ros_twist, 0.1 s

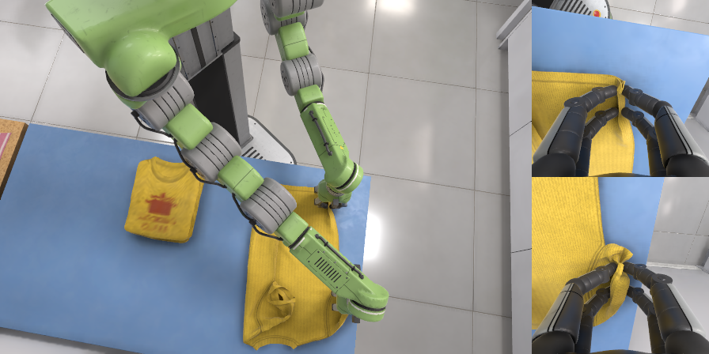R 683 -149 817, 0 0 -100, 73 69 0, 4, tips 18 -11 147, 18 9 148, -18 8 147, -18 -10 147. L 443 27 816, 0 0 -100, 73 69 0, 2, tips 19 7 147, 18 -11 146, -18 -10 146, -18 9 147. Base. Camera 534 -312 2000, -22 20 -95, 69 73 -1

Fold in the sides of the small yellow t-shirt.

right_twist: {linear: {x: 0.000, y: 0.000, z: 0.000}, angular: {x: 0.00, y: 0.00, z: 0.00}}
right_gripper: {position: 0.000}
right_thumb: {thumb_x: 0.000, thumb_y: 0.000, thumb_z: 0.000}
right_index: {index_x: 0.000, index_y: -0.013, index_z: -0.006}
right_middle: {middle_x: 0.000, middle_y: -0.013, middle_z: -0.009}
right_ring: {ring_x: 0.000, ring_y: 0.012, ring_z: -0.009}
left_twist: {linear: {x: -0.003, y: -0.004, z: 0.004}, angular: {x: 0.00, y: 0.00, z: 0.00}}
left_gripper: {position: 0.000}
left_thumb: {thumb_x: 0.000, thumb_y: -0.014, thumb_z: -0.005}
left_index: {index_x: 0.000, index_y: 0.000, index_z: 0.000}
left_middle: {middle_x: 0.000, middle_y: 0.017, middle_z: -0.005}
left_ring: {ring_x: 0.000, ring_y: -0.015, ring_z: -0.006}
cmd_vel: {linear: {x: 0.000, y: 0.000}, angular: {z: 0.00}}
